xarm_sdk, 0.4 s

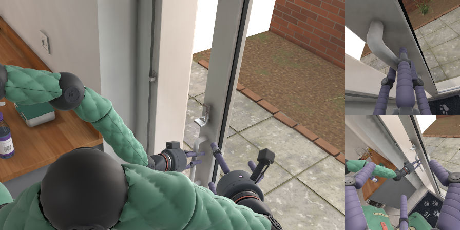R 491 -211 1416, 50 84 -24, 86 -50 3, 102. L 718 100 1083, 96 0 -30, 0 -100 0, 27. Camera -34 -643 2041, 51 61 -60, 80 -60 7
right.set_servo_cartesian([490.7, -210.5, 1415.8, 173.6, -76.3, 65.9])
right.set_gripper_position(850)
left.set_servo_cartesian([717.8, 99.9, 1083.1, 179.6, -72.8, 0.3])
left.set_gripper_position(225)

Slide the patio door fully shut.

right.set_servo_cartesian([490.6, -211.5, 1415.7, 173.2, -76.2, 66.3])
left.set_servo_cartesian([717.1, 136.0, 1083.4, 179.8, -72.8, 0.2])
left.set_gripper_position(0)
